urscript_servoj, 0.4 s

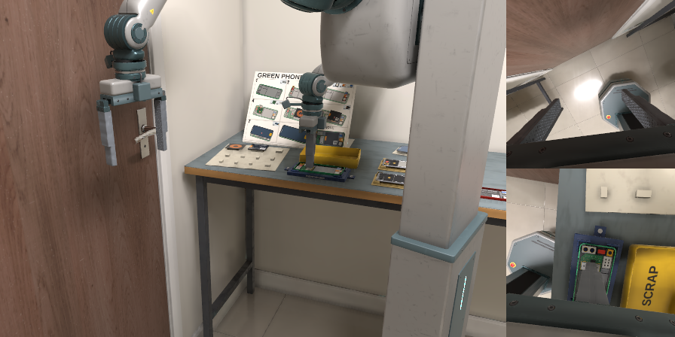R joints 64 57 -110 121 -127 64 -122, 400 -306 34, 0 0 -100, 30 -95 0, 0. L joints 114 -24 142 126 -84 -44 -95, 464 319 218, 0 0 -100, 0 -100 0, 128. Torso joints 908. Base. Camera -365 922 534, 60 -73 -34, -77 -63 0
servoj([1.1120, 1.0013, -1.9146, 2.1149, -2.2201, 1.1179, -2.1324]) # right
rq_move(255) # right
servoj([1.9890, -0.4108, 2.4774, 2.2041, -1.4738, -0.7675, -1.6535]) # left
rq_move(0) # left
set_torso([0.908])
set_base([0.000, 0.000, 0.0000])

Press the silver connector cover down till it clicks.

servoj([1.0979, 0.9934, -1.9172, 2.0955, -2.2301, 1.1041, -2.1343]) # right
servoj([1.9891, -0.4113, 2.4775, 2.2029, -1.4756, -0.7673, -1.6508]) # left
